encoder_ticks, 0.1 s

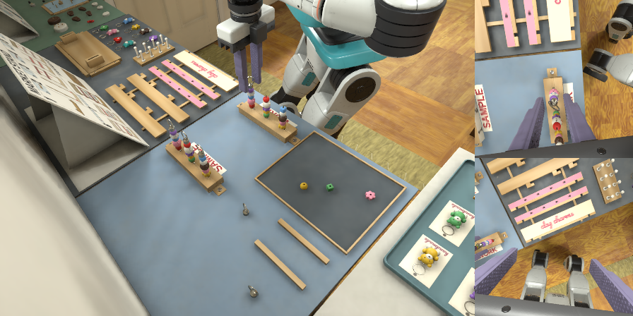R joints 105 0 -78 88 104 -102 90, 367 69 262, 0 0 -100, 0 -100 0, 128. L joints 71 76 -72 134 87 -93 2, 319 293 102, 0 0 -100, -83 -56 0, 34. Torso joints 345. Base. Camera 423 913 565, -5 -64 -77, -98 18 -8
3240,2052,1159,3045,3237,886,3077,128,2860,2908,1230,3575,3037,989,2069,34,345,0,0,2048

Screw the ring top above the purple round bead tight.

3239,2052,1159,3045,3237,886,3077,128,2863,2907,1228,3573,3039,988,2387,34,345,0,0,2048
